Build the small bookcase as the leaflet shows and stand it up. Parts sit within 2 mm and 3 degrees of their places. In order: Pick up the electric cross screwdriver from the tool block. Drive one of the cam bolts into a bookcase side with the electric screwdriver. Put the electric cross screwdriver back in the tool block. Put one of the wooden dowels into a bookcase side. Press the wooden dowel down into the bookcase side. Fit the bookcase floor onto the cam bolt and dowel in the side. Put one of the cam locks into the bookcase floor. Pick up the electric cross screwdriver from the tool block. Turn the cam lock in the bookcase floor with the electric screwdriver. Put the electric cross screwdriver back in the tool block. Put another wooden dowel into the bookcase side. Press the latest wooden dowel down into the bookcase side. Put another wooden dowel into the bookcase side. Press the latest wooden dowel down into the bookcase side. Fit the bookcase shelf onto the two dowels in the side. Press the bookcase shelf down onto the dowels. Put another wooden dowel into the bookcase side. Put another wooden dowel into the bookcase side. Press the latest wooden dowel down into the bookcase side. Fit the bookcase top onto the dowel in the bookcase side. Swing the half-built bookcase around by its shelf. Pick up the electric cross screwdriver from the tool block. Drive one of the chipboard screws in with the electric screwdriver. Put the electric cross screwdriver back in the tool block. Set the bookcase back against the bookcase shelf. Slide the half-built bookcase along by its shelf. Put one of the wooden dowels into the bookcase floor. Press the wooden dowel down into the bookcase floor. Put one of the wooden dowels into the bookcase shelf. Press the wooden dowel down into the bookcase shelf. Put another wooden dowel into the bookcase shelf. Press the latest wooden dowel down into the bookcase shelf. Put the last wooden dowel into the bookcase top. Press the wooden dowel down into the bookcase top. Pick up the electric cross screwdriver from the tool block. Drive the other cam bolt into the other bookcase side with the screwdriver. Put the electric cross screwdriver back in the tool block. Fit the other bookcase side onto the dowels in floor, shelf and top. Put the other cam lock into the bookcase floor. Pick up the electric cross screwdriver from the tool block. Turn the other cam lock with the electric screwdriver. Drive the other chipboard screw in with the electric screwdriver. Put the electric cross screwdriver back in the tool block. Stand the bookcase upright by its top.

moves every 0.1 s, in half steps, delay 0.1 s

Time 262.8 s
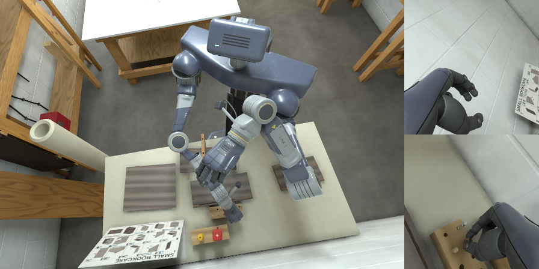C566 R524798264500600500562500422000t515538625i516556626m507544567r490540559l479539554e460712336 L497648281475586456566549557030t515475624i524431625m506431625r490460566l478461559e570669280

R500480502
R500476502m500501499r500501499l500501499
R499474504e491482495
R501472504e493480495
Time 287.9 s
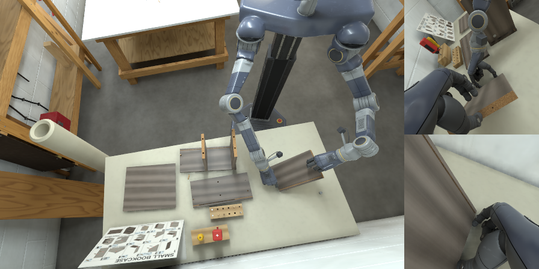C566 R583806310536593508522500402046t513505625i514588625m506544567r490541559l479540554e522713383 L620758318497600499597503523028t515474624i524431625m506431625r490460566l478461559e686731383

R501498504m500500503r500500503l500499502 L432470491504500487500e470454441
Rt502498500i501502500m500500503l501499502 L430474489504502487500t503489498
R501498504r500500502 L430478489502502488500
R494494503m500500502l500500502 L428482489502500488500t504489498
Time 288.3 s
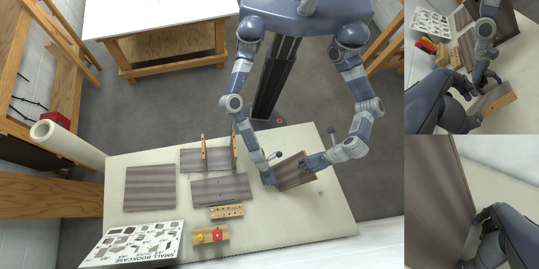C566 R583806310537593508522500402048t513504624i514590625m506544570r490541562l479539556e521714383 L607750315508600501597492522029t514474624i524431625m506431625r490460566l478461559e679721370

R484488502r500500501 L428486489504500487500t504490498
R473482508r500500501l500500501 L430492489505500489500
R468482518t501498500i501502500m500500503r500500502l500500502 L434498491503500490500t504492499
R473482528i500502500r500500502 L441502494503500490500t504493499
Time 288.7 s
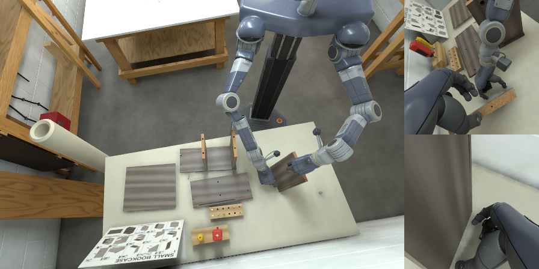C566 R578803311537593508522500403049t515503625i515591625m506544572r490541564l478539558e516710384 L594746312518598503596482522026t514472623i524431625m506431625r490460566l478461559e665712362

R482482533r500500502 L447504495503500492500
R490486532 L457508496501500494500t505495500
R494490527 L467510496501500496500t505497500
R497492521 L476510499501500496500t506498500
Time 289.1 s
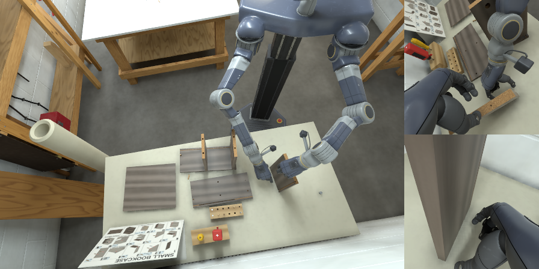C566 R575800318537593508522500403051t515502625i515592625m506544574r490541566l478539559e511703384 L584745310524597505595476521025t514470624i524431625m506431625r490460566l478461559e654707358

R498492516 L480512501502498498500t506499500
Lt506500500
Lt506500500
R500498502 L501510506500500500500t507500500
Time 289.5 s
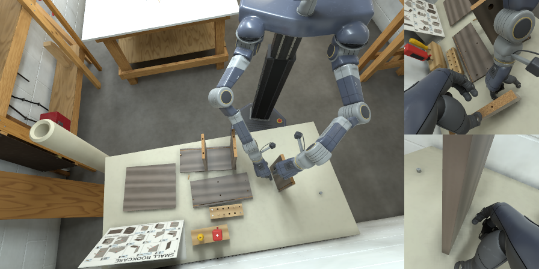C566 R575799319537593508522500403051t515502625i515592625m506544574r490541566l478539559e510701384 L581745309525597505594474522028t514473624i524431625m506431625r490460566l478461559e651706358

hold
Lt506499500
L501506506
L499500504
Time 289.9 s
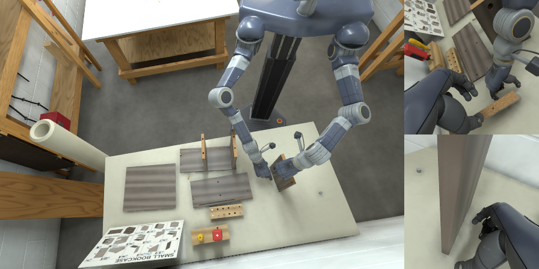C566 R575799320537593508522500403051t515502625i515592625m506544574r490541566l478539559e510701384 L581746309526596505594473521030t517476624i524431625m506431625r490460566l478461559e651706358

L498494502501500504500t504498500e502494498
L502488498498500512500t502499501
L511484494495498521500t497501500
L525488493494500529500t495502500
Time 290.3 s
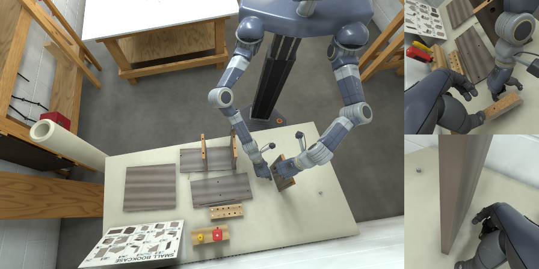C566 R574799319537593508522500403051t515502625i515592625m506544574r490541566l478539559e510701384 L581744308518598504596482522029t520474625i524431625m506431625r490460566l478461559e655707358

L533492490494500529500
L533498490495500523500
L525508491498500514500
L511522494499500506500
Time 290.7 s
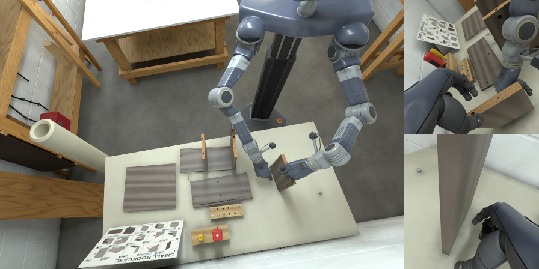C566 R575799319537593508522500403051t515502625i515592625m506544574r490541566l478539559e510701384 L587744305501600500598499522030t516476624i524431625m506431625r490460566l478461559e664714362

L502534500
L499540504
L501536504
L500526502
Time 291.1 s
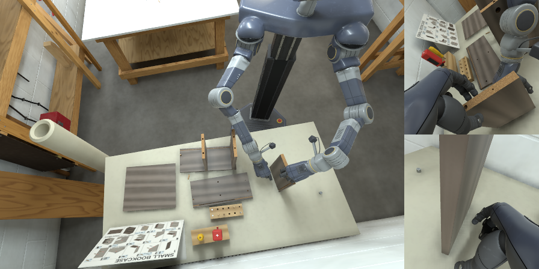C566 R575799319537593508522500403051t515502625i515592625m506544574r490541566l478539559e510701384 L587752305500600500598500522030t515476624i524431625m506431625r490460566l478461559e664719364

L500516502
hold
hold
hold
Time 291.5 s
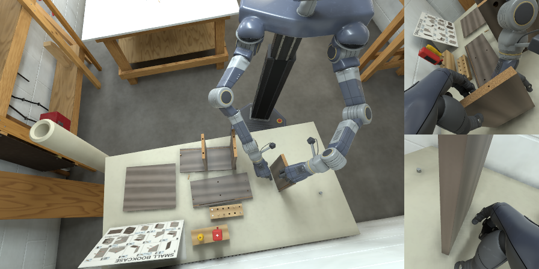C566 R575799319537593508522500403051t515502625i515592625m506544574r490541566l478539559e510701384 L587754305500600500598500522030t515476624i524431625m506431625r490460566l478461559e663720364

hold
hold
hold
L503498504
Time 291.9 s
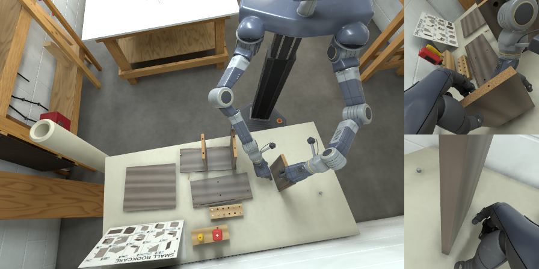C566 R575799319537593508522500403051t515502625i515592625m506544574r490541566l478539559e510701384 L587754305500600500598500522030t515476624i524431625m506431625r490460566l478461559e663720364

hold
hold
hold
Lt500495500i500504500m500505500
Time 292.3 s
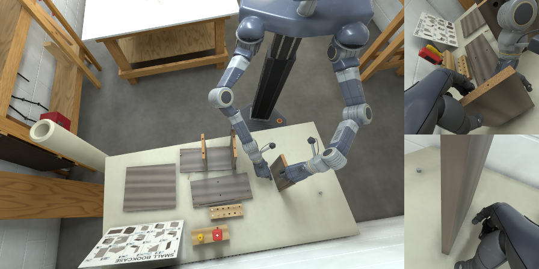C566 R575799319537593508522500403051t515502625i515592625m506544574r490541566l478539559e510701384 L588754305500600500598500522030t515476624i524431625m506431625r490460566l478461559e664720364

hold
Li500504500m500505500
Lt499496500i500504500m500505500
Lt499496500i500504500m500505500
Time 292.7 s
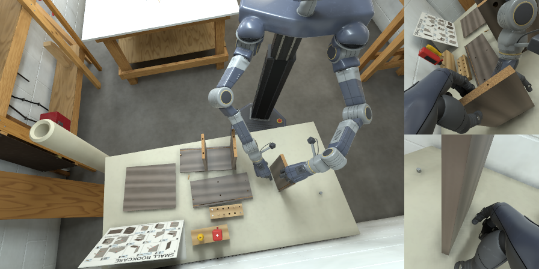C566 R575799319537593508522500403051t515502625i515592625m506544574r490541566l478539559e510701384 L588754305500600500598500522020t515471624i524435625m506437625r490460566l478461559e664720364

Li500504500m500505500
Lt500496500i500505500m500505500
Lt500501500i500505500m500501500
Li500505500
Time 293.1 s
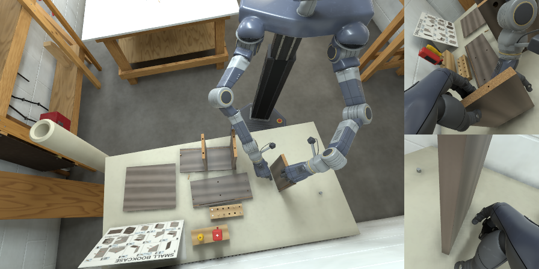C566 R575799319537593508522500403051t515502625i515592625m506544574r490541566l478539559e510701384 L588754305500600500598500522013t515469625i524441626m507441626r490460566l478461559e664720364

Lt501494499i499501500m500503499
Lt503471490i498510496m499513494r500500498l501500499
Lt507455476i496519491m498522488r500500497l501500497
Lt509450466i495526486m498526483r500500497
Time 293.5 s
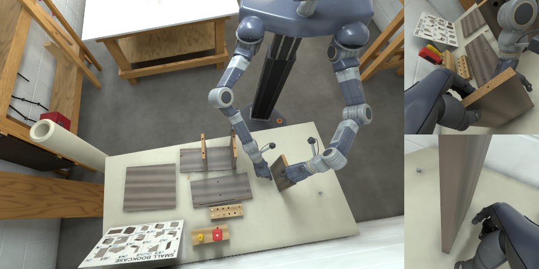C566 R575799319537593508522500403051t515502625i515592625m506544574r490541566l478539559e510701384 L588754305500600500598500522009t515466624i524442625m507442625r490460564l479461558e664720364

Lt508451467r500500497l501500497
Lt508451467i495527486m497528483r500500497
Lr500500497l501499498
Lr500500497l500500498
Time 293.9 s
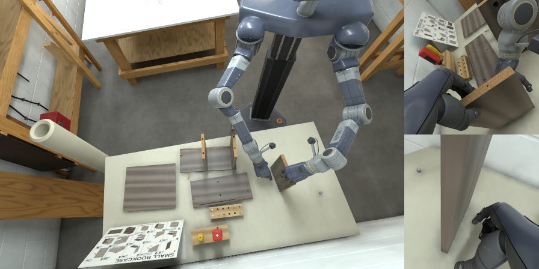C566 R575799319537593508522500403051t515502625i515592625m506544574r490541566l478539559e510701384 L588754305500600500598500522008t514465624i523442625m507442625r490460561l479461555e664720364

hold
Lr500499497l500500498
Re495516507
Re489524512
Re488528514 Lm497528482r499499499l500499499
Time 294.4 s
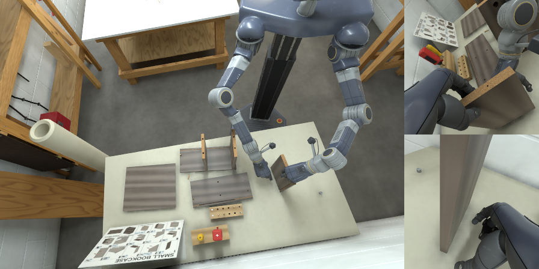C566 R575799319537593508523500403051t515502625i515592625m506544574r490541566l478539559e509702385 L588754305500600500598500522008t514465624i523442625m507442626r490459558l479460552e664720364

Re484532518
Re485538520
Re485542524 Lr500499499l500499499
Re488548528
